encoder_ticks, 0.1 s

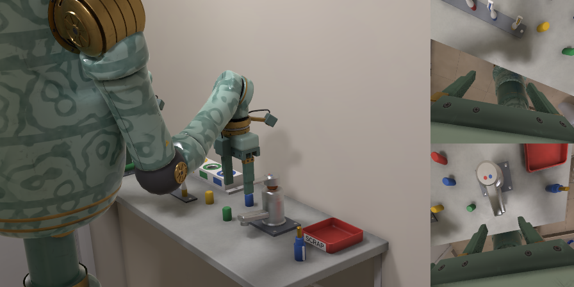R joints 17 -6 -16 94 55 -144 83, 405 -118 131, 0 0 -100, -17 -99 0, 66. L joints 38 37 -65 107 85 -111 97, 357 171 128, 0 0 -100, 0 -100 0, 110. Torso joints 533. Base. Camera -538 -1107 669, 63 71 -31, 73 -68 -7
2238,1975,1866,3119,2675,412,2992,66,2483,2473,1310,3271,3016,782,3147,110,533,0,0,2048

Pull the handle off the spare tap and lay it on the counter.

2308,1994,1864,3027,2668,477,2953,66,2483,2473,1310,3270,3015,783,3146,110,533,0,0,2048
